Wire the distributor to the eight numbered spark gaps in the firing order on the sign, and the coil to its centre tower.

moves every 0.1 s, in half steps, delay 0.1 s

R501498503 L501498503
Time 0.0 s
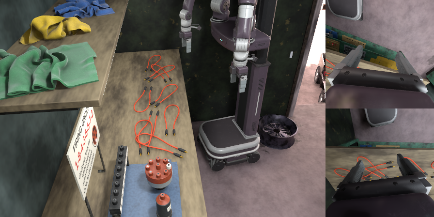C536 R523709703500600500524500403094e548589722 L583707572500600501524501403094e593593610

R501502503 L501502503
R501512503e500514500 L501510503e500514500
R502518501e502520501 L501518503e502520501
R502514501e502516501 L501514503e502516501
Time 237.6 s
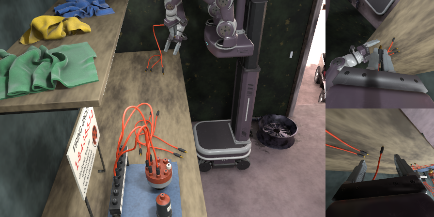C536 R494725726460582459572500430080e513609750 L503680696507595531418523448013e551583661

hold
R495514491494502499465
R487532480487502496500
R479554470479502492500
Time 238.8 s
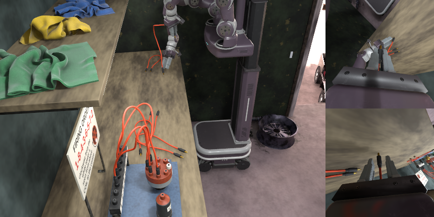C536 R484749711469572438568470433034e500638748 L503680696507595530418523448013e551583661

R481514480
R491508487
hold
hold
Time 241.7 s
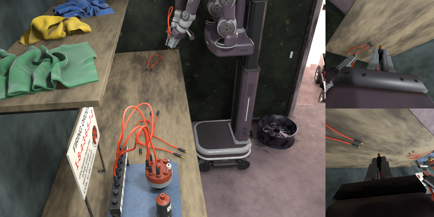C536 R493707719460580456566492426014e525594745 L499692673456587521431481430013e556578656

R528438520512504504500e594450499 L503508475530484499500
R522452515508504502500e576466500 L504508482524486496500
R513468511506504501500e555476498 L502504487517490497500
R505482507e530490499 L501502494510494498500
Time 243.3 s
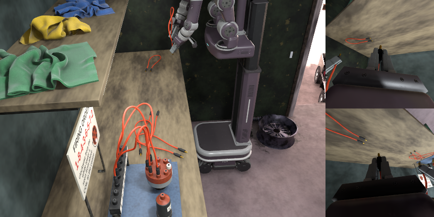C536 R498694718456582464563500423014e550582741 L500694663454582534440499420013e550582645

B499531500
B500536500
B500540500
B499545499
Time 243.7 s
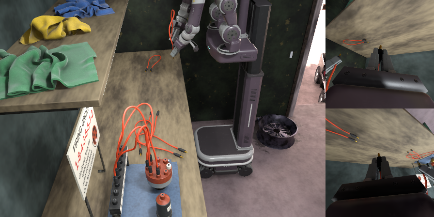C536 R499694704456582464563500423014e550582728 L500694649454582534441499420013e551582632

B499549499
B499553500
B499556500
B499559500
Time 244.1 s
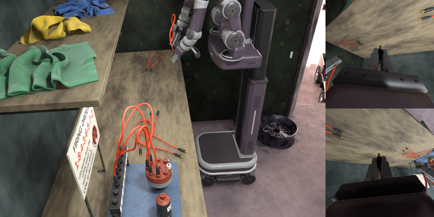C536 R500694683456582464563500423014e551582707 L501694627454582534440500420013e552582611

B500562500
B500565500
B499568499
B499570499
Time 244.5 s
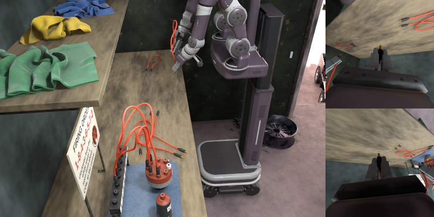C536 R500694656456582464563500422014e552582681 L502694600454582534440500420013e552582585

B499571500
B499573500
B499575500
B499576500
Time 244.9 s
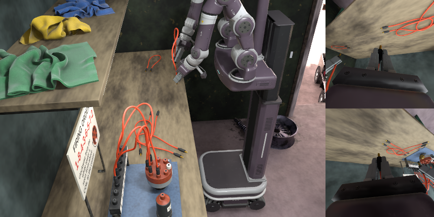C536 R502694625456582464563500422014e554582650 L503694569454582534440500420013e554582555

B499576500
B499576499
B499576499
B499575500
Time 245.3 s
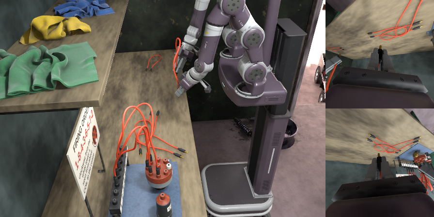C536 R503694592456582464563500422014e555582618 L504694537454582534440500420013e555582522

B499574500
B499574500
B499572499
B499570499
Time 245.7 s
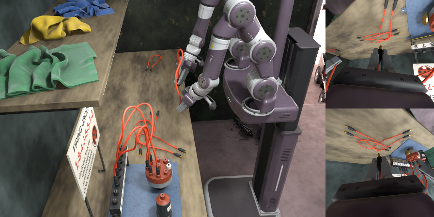C536 R504694560456582464563500422014e556582586 L506694505454582534440500420013e556582490

B499568500
B499566500
B500563500
B500560500
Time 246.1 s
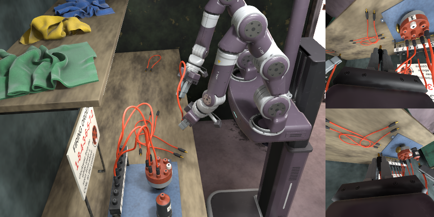C536 R505694532456582464563500422014e557582556 L507694476454582534440500420013e557582461

B499556500
B499553499
B499549499
B500546500
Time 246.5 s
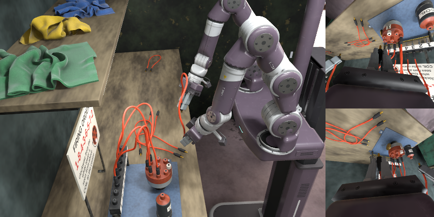C536 R506694508456582464563500422014e558582532 L507694452454582535440500420013e558582436

B500541500
B500536500
B499531500
B499527500
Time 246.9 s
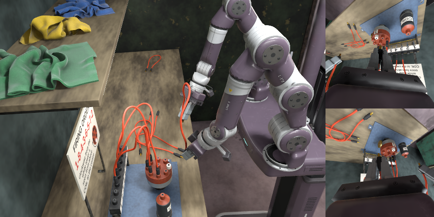C536 R506694491456582465563500422014e558582514 L508694435454582535440500420013e558582418

B499523500
B500518500
B500512500
B500507500
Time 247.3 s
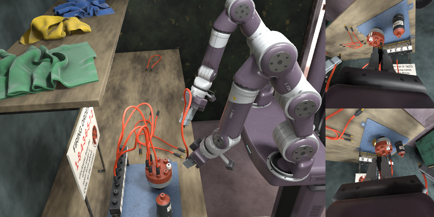C536 R507694482456582465563500422014e559582504 L508694426454582535440500420013e558582408

hold
hold
hold
hold
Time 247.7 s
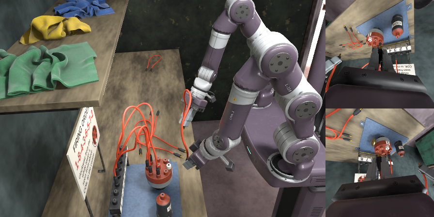C536 R507694481456582464563500422014e559582502 L508694425454582534440500420013e559582407

hold
hold
hold
R497500510500502500500e483498503 L498498513e484494505
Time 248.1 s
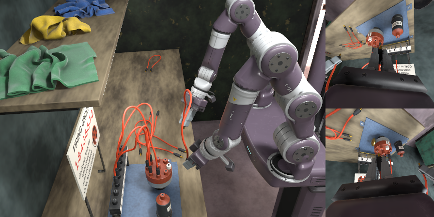C536 R507694481456582464563500422014e559582502 L508694425454582534440500420013e559582407

R492502521500506500500e483500507 L492498525499498502500e483500516
R485506535500510500500 L487502540498496504500
R481510547500512500500 L485504553500496504500
R479508556500514500500 L484500559502494505500
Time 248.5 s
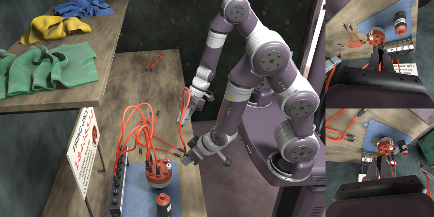C536 R504695486454582466559500419014e556583504 L506695432452582533441498419013e556582410

R475510564502516501500 L482502563501492503500
R474512567502516501500 L477504565502490501500
R473512569502516501500 L472508566503488499500
R471510568500516500500 L461514570504488500500
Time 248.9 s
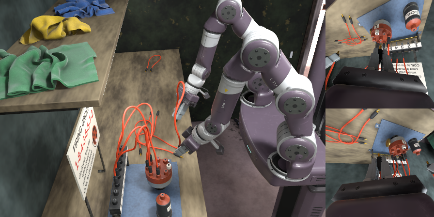C536 R499698500451582471550500413014e551585510 L501696445449581530447498415013e554584418

R473510565500514500500 L449520571504488497500
R476510557502512501500 L439528561504492497500
R481508548501510503500 L431534549503496499500
R487504536502508501500 L443532530
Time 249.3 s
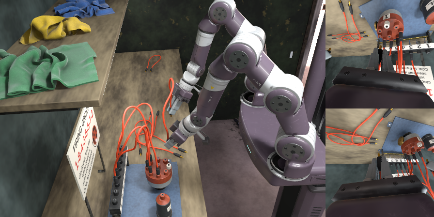C536 R493701513448582476542500409014e547588517 L489702459449581527453500412013e547590429

R490502524502506501500 L460528518
R497500510 L475528510
L484532505
R503496499 L490532502
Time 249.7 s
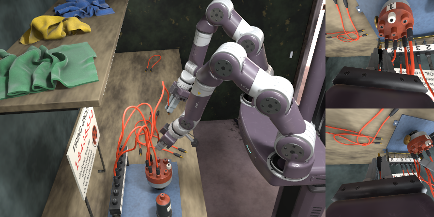C536 R491702518447582478538500408014e545590520 L481709464448581527453500412013e538598433

L493530501
L496518498
L501506498
hold
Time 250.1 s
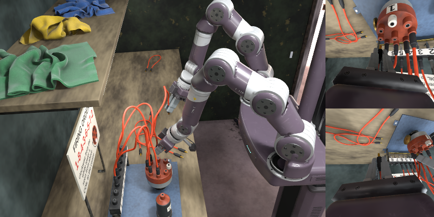C536 R491702518447582478538500408014e545590520 L479714464448581527453500412013e534604435

hold
hold
hold
L500506500
L499514502
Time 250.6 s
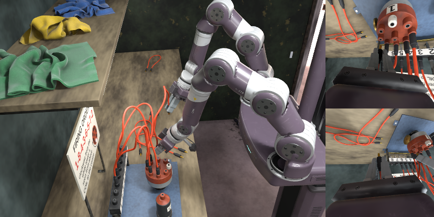C536 R491702518447582478538500408014e545590520 L479714464448581527453500412013e534604435

L501518503
L502518501
L502518501
L503518499
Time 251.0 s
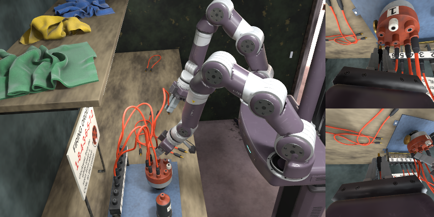C536 R491702518447582478538500408014e545590520 L479718465448581527454500411013e532607437

L501518498
L501518498
L504522497
L502528496
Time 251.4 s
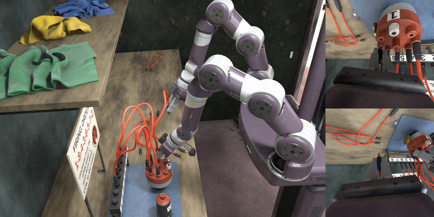C536 R491702518447582478538500408014e545590520 L478722465448581528453500412013e530610438

L501526498497500496500
L501532498
L501536498
L501534498497500492500
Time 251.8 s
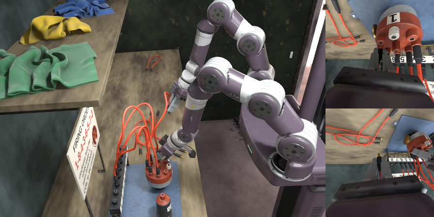C536 R491702517447582478538501408014e545590520 L478724465447580528453500411013e529612439

L499538497
L499542497
hold
L499538497
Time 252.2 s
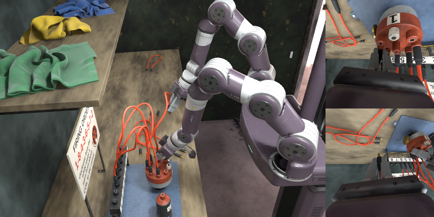C536 R492701517447582478538501408014e545590520 L478724465447580528453500411013e529613438

L493502501500500500500
hold
hold
hold
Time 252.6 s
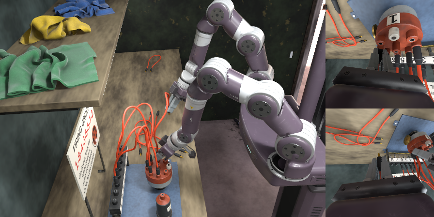C536 R491702518447582478538500408014e545590520 L478724465447580528453500412013e530612438

hold
hold
L493504501500500500511
hold
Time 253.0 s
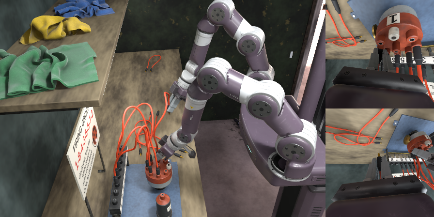C536 R491702517447582478538500408014e545590520 L478724465447580528453500412013e529612438

hold
hold
L504494496
L515482492
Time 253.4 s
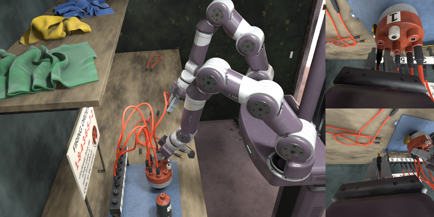C536 R491702518447582478538500408014e545590520 L478724465447580528453500412024e529612438

L527466486
R504498497 L537456483
R497498496 L544454479
R478500494500498500500 L547452476
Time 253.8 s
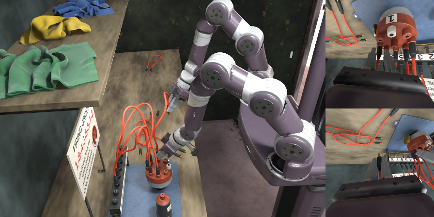C536 R491702518447582478538500408014e545590520 L482718463447580528453500412024e533606436

R456504490498494499500 L552446468
R436508484497492501500 L557442452503502499500
R424508483497492501500 L554448440503504499500
R418506480499494502500 L541462431503504499500
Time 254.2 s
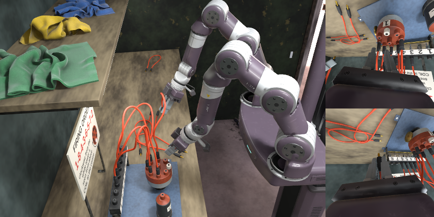C536 R482703516449582475542499409014e540593520 L493707456447580529453501412024e543595430

R418506475502494501500 L526476428504504497500
R421506470 L518484431502504496500
R426506461 L513488433500504496500
R431504450501502503500 L510490434499504497500
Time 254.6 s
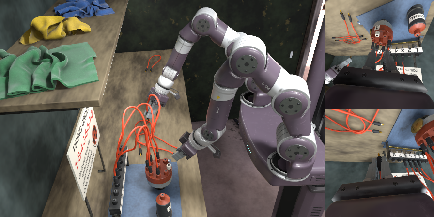C536 R465705511450583474546499411014e530599517 L499701442449580532450503414024e548588419

R441502440501504503500 L510492434497504496500
R452500430501506503500 L509494436498504495500e511494461
R462500423499508502500 L507496436496502494500e511494461
R468500424500508500500 L507496436494504495500
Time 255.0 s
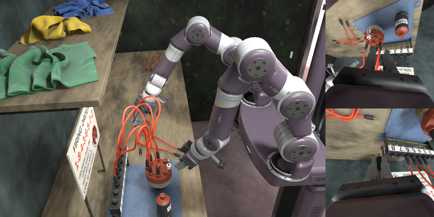C536 R451707499449583475544500410014e524604509 L501699429453582534447505415024e550586409

R473500433500506500500 L506496438492504494500
R477500446 L506498438493504492500
R482498460497502501500 L506498438491506491500
R485498466 L506498438491506491500
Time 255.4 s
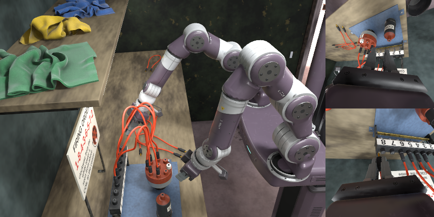C536 R445708485448583478540500408014e521607500 L502699416458585532445504417024e551585402

R487500467500502500500 L507498441489508490500
R485500466 L508496444488508492500
R485498466 L505496449488508492500
R485498466499500502500 L504498460490506493500
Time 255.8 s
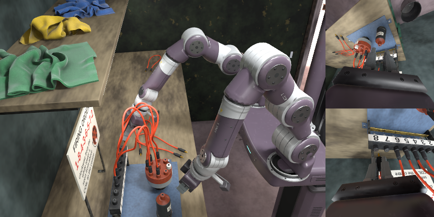C536 R442708477448583478538500408014e519609495 L503698403465590528440502420024e552584396

R486500471 L503498475493504496500
R489498477499500502500 L503498490
R494498486
hold
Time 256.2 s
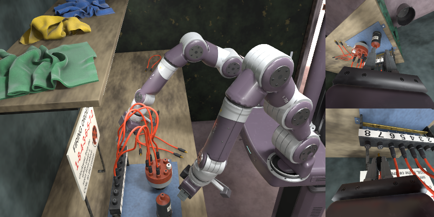C536 R438708471448582478538500408014e518612492 L504698397469592525437500422024e552584394

hold
hold
hold
hold
R505498503
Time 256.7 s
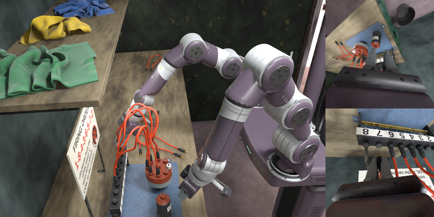C536 R438708470447582478538500408014e518612491 L504698397469592525438500422024e552584394

hold
hold
R504508502
R504518500
